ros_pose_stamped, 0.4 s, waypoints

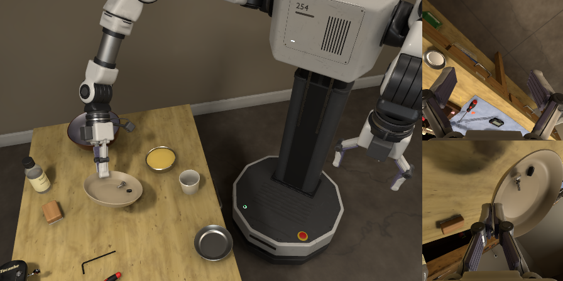R 726 -351 102, 56 43 -71, 5 84 55, 2. L 564 247 317, 0 0 -100, 0 100 0, 96. Camera 1070 217 850, -58 -37 -73, -53 85 -1
right_pose: {position: {x: 0.7262, y: -0.3514, z: 0.1024}, orientation: {x: 0.107, y: 0.918, z: 0.266, w: 0.275}}
right_gripper: {position: 0.0022}
left_pose: {position: {x: 0.5644, y: 0.2472, z: 0.3171}, orientation: {x: 0.000, y: -1.000, z: -0.001, w: 0.001}}
left_gripper: {position: 0.0960}

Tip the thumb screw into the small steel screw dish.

right_pose: {position: {x: 0.7261, y: -0.3527, z: 0.1004}, orientation: {x: 0.105, y: 0.913, z: 0.275, w: 0.283}}
right_gripper: {position: 0.0000}
left_pose: {position: {x: 0.5640, y: 0.2468, z: 0.3174}, orientation: {x: 0.000, y: -1.000, z: 0.000, w: 0.001}}
